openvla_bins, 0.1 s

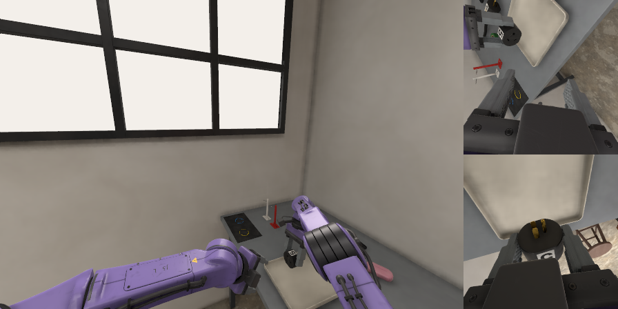R 251 421 635, -24 97 -4, 35 4 -93, 59. L 78 370 481, 50 60 62, -52 78 -34, 73. Base. Camera 656, 0 -98 -20

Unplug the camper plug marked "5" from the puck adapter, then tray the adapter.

129 140 131 128 128 128 134 128 128 128 128 128 128 198 128 128 128
